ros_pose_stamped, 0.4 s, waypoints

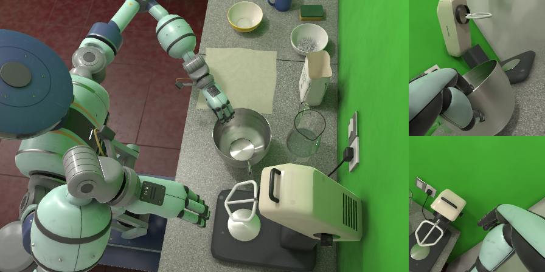R 453 -246 636, 0 0 -100, 100 0 0, 96, tips 15 -12 123, 21 106 124, 4 106 125, -13 107 122. L 474 212 118, 31 -33 -89, -62 65 -45, 0, tips 16 -39 123, 22 -52 124, 3 -50 125, -13 -53 122. Camera 593 -426 1360, -13 41 -90, 99 15 -7
right_pose: {position: {x: 0.4529, y: -0.2462, z: 0.6359}, orientation: {x: 0.708, y: 0.706, z: -0.001, w: 0.001}}
right_gripper: {position: 0.0960}
right_thumb: {thumb_x: 0.0149, thumb_y: -0.0120, thumb_z: 0.1231}
right_index: {index_x: 0.0211, index_y: 0.1056, index_z: 0.1242}
right_middle: {middle_x: 0.0039, middle_y: 0.1063, middle_z: 0.1253}
right_ring: {ring_x: -0.0126, ring_y: 0.1067, ring_z: 0.1216}
left_pose: {position: {x: 0.4738, y: 0.2120, z: 0.1176}, orientation: {x: -0.361, y: 0.903, z: -0.216, w: 0.085}}
left_gripper: {position: 0.0000}
left_thumb: {thumb_x: 0.0157, thumb_y: -0.0385, thumb_z: 0.1234}
left_index: {index_x: 0.0216, index_y: -0.0521, index_z: 0.1244}
left_middle: {middle_x: 0.0028, middle_y: -0.0496, middle_z: 0.1245}
left_ring: {ring_x: -0.0126, ring_y: -0.0533, ring_z: 0.1216}

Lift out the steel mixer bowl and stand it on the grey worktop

right_pose: {position: {x: 0.4525, y: -0.2465, z: 0.6360}, orientation: {x: 0.708, y: 0.707, z: 0.000, w: 0.001}}
left_pose: {position: {x: 0.4732, y: 0.2121, z: 0.1113}, orientation: {x: -0.361, y: 0.902, z: -0.222, w: 0.086}}
left_thumb: {thumb_x: 0.0157, thumb_y: -0.0375, thumb_z: 0.1234}
left_index: {index_x: 0.0209, index_y: -0.0534, index_z: 0.1245}
left_middle: {middle_x: 0.0058, middle_y: -0.0520, middle_z: 0.1250}
left_ring: {ring_x: -0.0127, ring_y: -0.0556, ring_z: 0.1216}
